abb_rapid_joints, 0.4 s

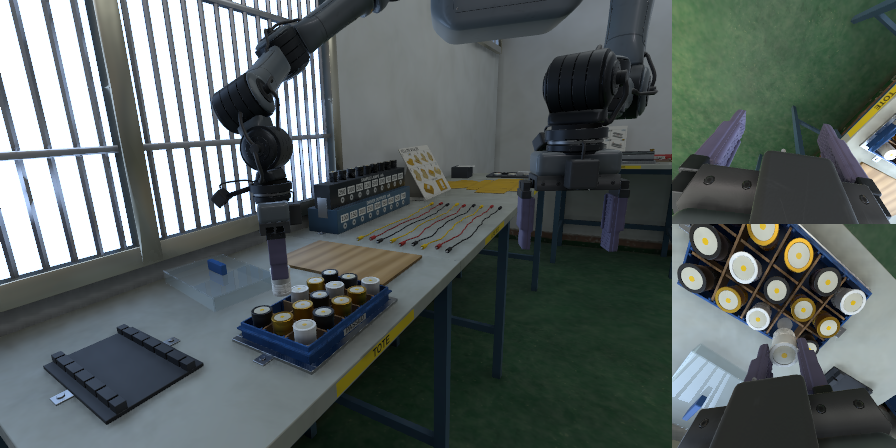R joints 38 46 -59 64 -65 -24 -23, 464 -409 110, 0 0 -100, 91 42 0, 34. L joints 12 -6 -25 81 -5 -95 30, 463 33 171, 0 0 -100, 0 -100 0, 94. Torso joints 677. Base. Camera 1025 -135 332, -93 -27 -24, -27 96 -6
T_ROB_R: MoveAbsJ [38.3,46.4,-58.6,63.9,-65.0,-24.3,-22.8], vmax, fine, tool0;
T_ROB_R: g_MoveTo 34.4;
T_ROB_L: MoveAbsJ [12.3,-6.3,-25.0,81.3,-4.8,-95.1,30.4], vmax, fine, tool0;
T_ROB_L: g_MoveTo 94.0;
Set_torso [677.3];
Set_base [0.0,0.0,0.0];

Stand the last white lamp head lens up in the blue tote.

T_ROB_R: MoveAbsJ [38.6,46.2,-58.7,63.2,-64.8,-24.2,-23.3], vmax, fine, tool0;
T_ROB_R: g_MoveTo 0.4;
T_ROB_L: MoveAbsJ [12.3,-6.3,-24.9,81.2,-4.8,-95.1,30.4], vmax, fine, tool0;
Set_base [0.0,-0.1,0.0];
